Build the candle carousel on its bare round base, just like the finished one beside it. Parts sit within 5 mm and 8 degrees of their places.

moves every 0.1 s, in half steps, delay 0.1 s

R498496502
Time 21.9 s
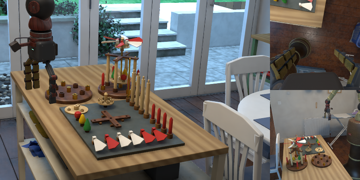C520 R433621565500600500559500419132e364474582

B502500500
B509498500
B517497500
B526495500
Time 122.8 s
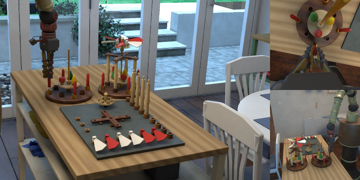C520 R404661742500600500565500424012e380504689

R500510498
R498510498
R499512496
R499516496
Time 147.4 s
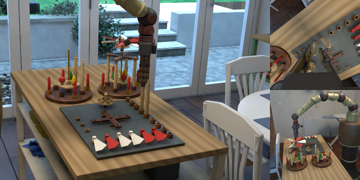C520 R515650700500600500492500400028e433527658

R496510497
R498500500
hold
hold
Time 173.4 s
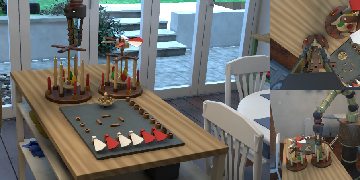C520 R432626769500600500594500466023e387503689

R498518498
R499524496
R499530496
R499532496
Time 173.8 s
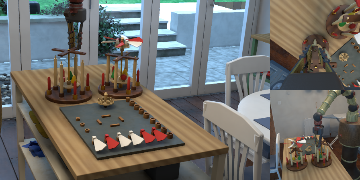C520 R432631769500600500594500466023e387505690

R499526496
R499516496
R499510496
R499510496
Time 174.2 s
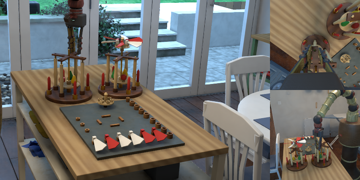C520 R432637769500600500594500466023e388508692

R500512498
R500514498
Re510516519
hold
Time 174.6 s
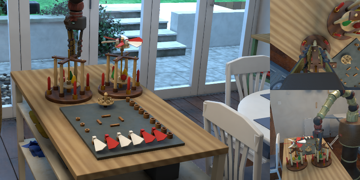C520 R432640769500600500594500466023e389510692

R499496496
hold
hold
hold
R498496498500498500512
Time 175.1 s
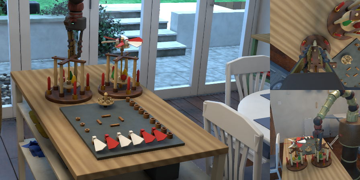C520 R432640769500600500594500466023e389510693

R498498498
hold
hold
hold
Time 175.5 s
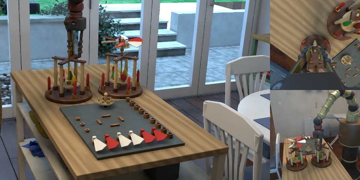C520 R432641769500600500594500467032e389510693

R501492496
R501472496
R506450493500502500540
R523438478500504500540
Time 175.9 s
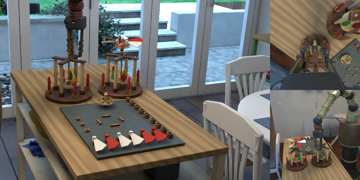C520 R432638769500600500594500467035e389509693

R544444458500506500540
R565462442500508500540
R579478435500512500540
R582494429500512500540
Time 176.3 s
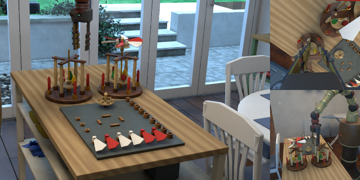C520 R442628761500600500593500462046e391503687

R582502429500512500539
R576512428500510500500
R573518425500510500500
R567524422500512500500
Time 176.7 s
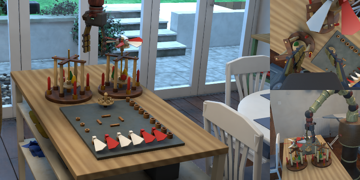C520 R459630747500600501589501455080e400503680

R564530419498512498500
R553540415498510498500
R542548415500510500500
R528558416500510500500
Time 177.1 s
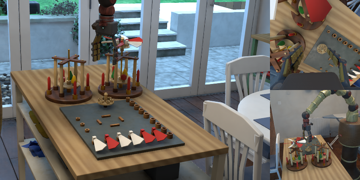C520 R472638731500600500586500448089e408506674

R516564422500508498500
R500572433498504498500
R489572447498504500500
R488564469
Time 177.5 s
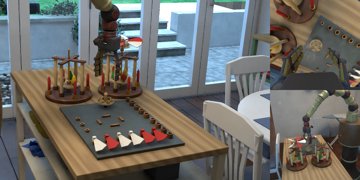C520 R475652717500600500583500444089e414510668

R493548486
R496526497
R498508498
hold
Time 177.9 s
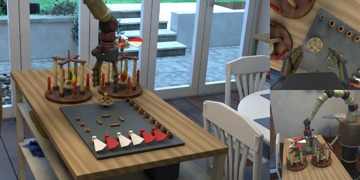C520 R474662714500600499582500443089e417515669

hold
hold
R498518498502500498500
R500540498
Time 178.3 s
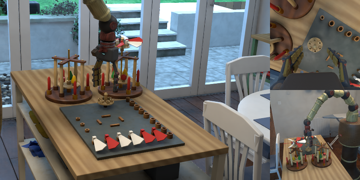C520 R474661714500600500582500443089e417515669

R498562498
R500568498
R498564498
R498548498500498498482
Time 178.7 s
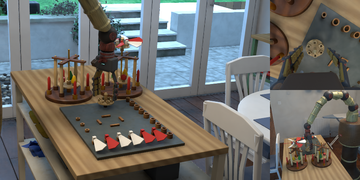C520 R474675714500600500582500443089e419524671

R498524498
R499508496
hold
hold
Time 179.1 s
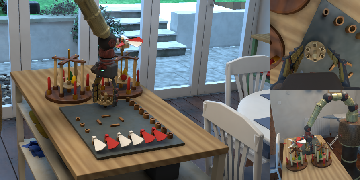C520 R474680714501600500583499444088e421529672

hold
hold
hold
R498494498
R498476498500500500496
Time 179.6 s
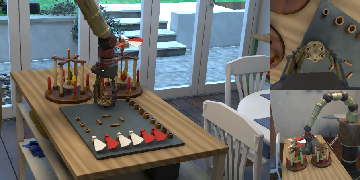C520 R474680714501600500583499444074e421529672

R498454498
R500434500
R496424499
R491408504
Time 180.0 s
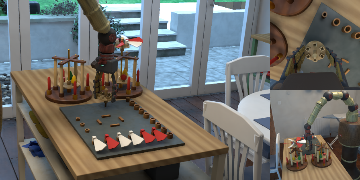C520 R474673714501600500583499444074e419523671

R481394512
R471390522
R459394530
R449402538500502502500
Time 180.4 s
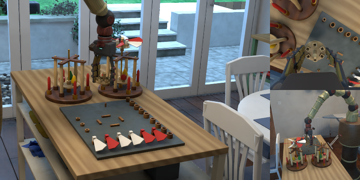C520 R470653717501600501583499444074e412509669

R443408545
R436416550
R431422555
R427430558
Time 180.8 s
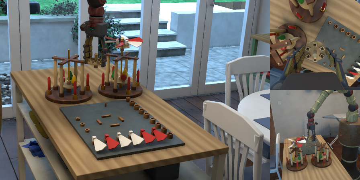C520 R459635726501600500582499443074e401496669

R422436561
R419444563
R419452565
R417464564
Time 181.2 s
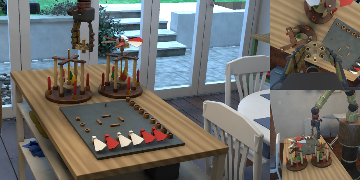C520 R443622739501600500582499443074e390489672

R422478561
R442500545
R466520526
R486518507
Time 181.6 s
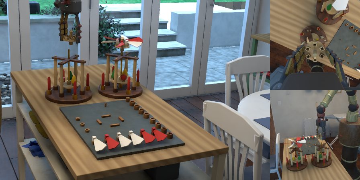C520 R428618751501600500582499443074e382488677

R496506499
hold
R499496496500502500500
hold
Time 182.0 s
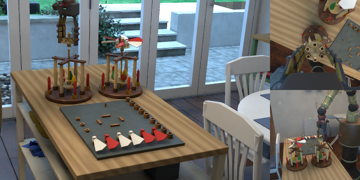C520 R426621752501600500582500443074e382489678

hold
hold
R499502496502496498500
R499508494
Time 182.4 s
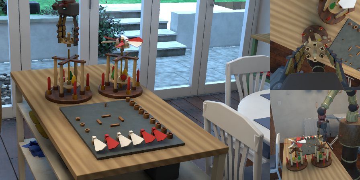C520 R426621753501600500582499443074e382490678

R497512493502496498500
R499510494
R499510496
R500512498
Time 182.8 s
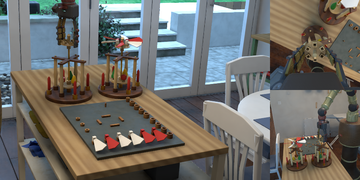C520 R426623752501600501583499445074e382490678

R498514498
R499516496
R499516496
R499514496
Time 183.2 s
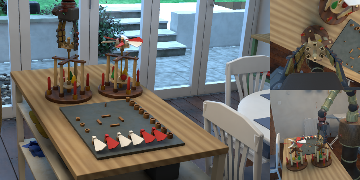C520 R426627752501600501583499445074e383492680

R498506498
R498500498
hold
hold
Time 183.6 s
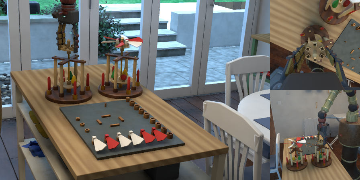C520 R426629752501600501583499445074e383493680

R501498496500500500515
hold
hold
hold
hold
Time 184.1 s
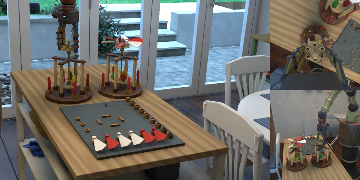C520 R426629752501600501583499445074e383493680

R498494498
R498470498
R499444496
R500424498
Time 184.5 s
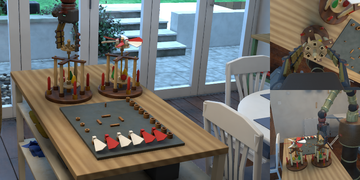C520 R426627752501600501583499445089e383493680

R500420492500502500500
R504424480500508498500
R510432461502516498460
R522456425502528498460
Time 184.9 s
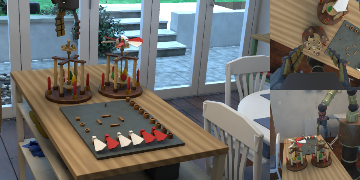C520 R426612750503600502581499442089e380485674

R531480392505540497460
R536506369505548495500
R537518363507552495500
R537530365507552495460
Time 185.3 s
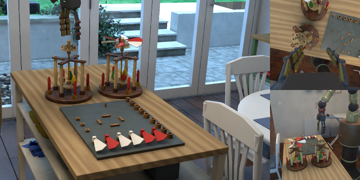C520 R433609728506600505562500421082e378476661

R538536367507552497460
R536544369507552497467
R536546369507552497500
R536548369507550495500
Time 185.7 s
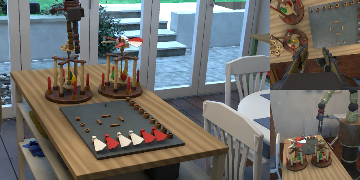C520 R441618702510599509529505404047e380473648

R536548369509550496500
R535552370509550498500
R535554370511550498500
R537558373511548498500
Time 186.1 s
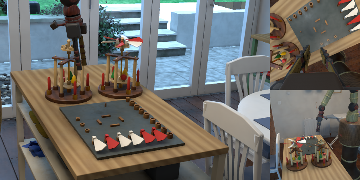C520 R449628676514598511494512401037e385475638

R535560372511548498500e557532455
R535560372510548500500
R535564372510548500500
R534566374511548498500
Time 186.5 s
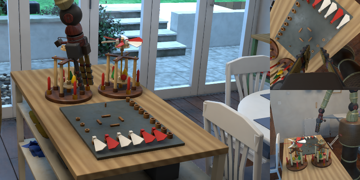C520 R457641651518597515462521410037e394481628

R532570378511546498500
R531572382512544501500
R532576386512544501500
R530578398510540500500
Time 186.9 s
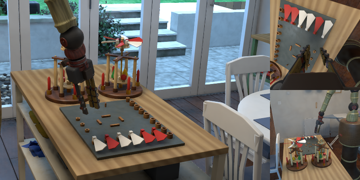C520 R464655627522596518435528429037e398495614

R524576415508532500500
R513566446506522499500
R506552471502512498500
R502528490
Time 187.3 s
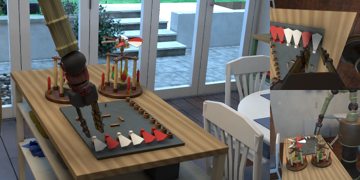C520 R469670612524595519422531445037e403510604

hold
R500496502
hold
hold
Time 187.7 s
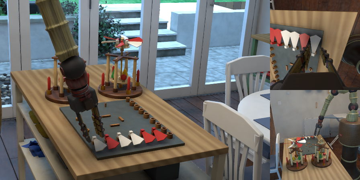C520 R470673611525595518422531446037e404514603

hold
hold
R497498504
hold
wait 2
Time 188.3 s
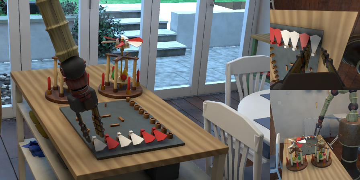C520 R470673611525595518422531446037e404515604

R501510504500500498500
R507522508
R508530510502500498500
R507524506502500498487
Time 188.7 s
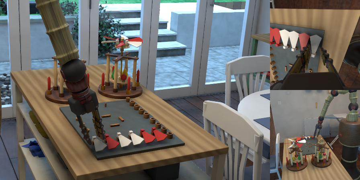C520 R471676612526595518422532446037e404517604

R502516502
hold
R498498502
hold
